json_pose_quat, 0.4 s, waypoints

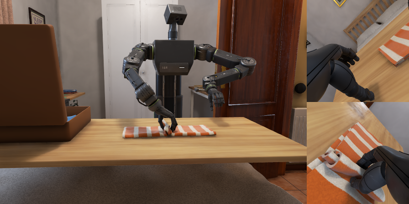R 603 -121 816, 0 2 -100, 0 100 2, 16, tips 13 29 102, 17 57 104, 4 59 104, -11 59 102, -23 59 92. L 477 152 893, 42 -2 -91, -91 5 -42, 69, tips 12 2 104, 18 -80 105, 3 -80 105, -11 -80 103, -24 -81 89. Base. Camera 1530 -269 1090, -98 9 -15, 9 100 0
{"right": {"position": [0.603, -0.121, 0.816], "rotation": [0.000, 0.003, 1.000, 0.012], "gripper": 0.016, "thumb": [0.013, 0.029, 0.102], "index": [0.017, 0.057, 0.104], "middle": [0.004, 0.059, 0.104], "ring": [-0.011, 0.059, 0.102], "little": [-0.023, 0.059, 0.092]}, "left": {"position": [0.477, 0.152, 0.893], "rotation": [0.150, -0.673, 0.708, -0.154], "gripper": 0.069, "thumb": [0.012, 0.002, 0.104], "index": [0.018, -0.080, 0.105], "middle": [0.003, -0.080, 0.105], "ring": [-0.011, -0.080, 0.103], "little": [-0.024, -0.081, 0.089]}, "base": [0.000, 0.000, 0.000]}

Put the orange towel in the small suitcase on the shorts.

{"right": {"position": [0.603, -0.122, 0.813], "rotation": [0.000, 0.003, 1.000, 0.009], "gripper": 0.057, "thumb": [0.013, 0.002, 0.105], "index": [0.017, 0.074, 0.105], "middle": [0.004, 0.074, 0.106], "ring": [-0.011, 0.072, 0.102], "little": [-0.023, 0.072, 0.092]}, "left": {"position": [0.478, 0.151, 0.892], "rotation": [0.151, -0.673, 0.708, -0.154], "gripper": 0.070, "thumb": [0.013, 0.002, 0.104], "ring": [-0.011, -0.081, 0.103], "little": [-0.024, -0.081, 0.090]}}
